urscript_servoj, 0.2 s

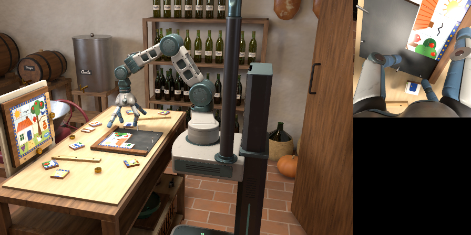R joints 77 -76 27 100 -4 57 26, 485 -153 898, -6 3 -100, 91 -41 -7, 78, tips 0 -49 158, 124 0 138, 0 48 157, -124 0 138. Torso joints 571. Base. Camera -165 1301 1510, 24 -90 -35, -97 -26 0
servoj([1.3394, -1.3255, 0.4674, 1.7434, -0.0616, 0.9871, 0.4580])
rq_move(131)
set_thumb([0.000, -0.049, 0.158])
set_index([0.124, 0.000, 0.138])
set_middle([0.000, 0.048, 0.157])
set_ring([-0.124, 0.000, 0.138])
set_torso([0.571])
set_base([0.000, 0.000, 0.0000])

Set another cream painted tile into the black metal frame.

servoj([1.3500, -1.2402, 0.5253, 1.6552, 0.0010, 0.9839, -0.0206])
rq_move(132)
set_thumb([0.000, -0.049, 0.157])
set_ring([-0.123, 0.000, 0.138])
set_base([0.000, 0.000, 0.0003])
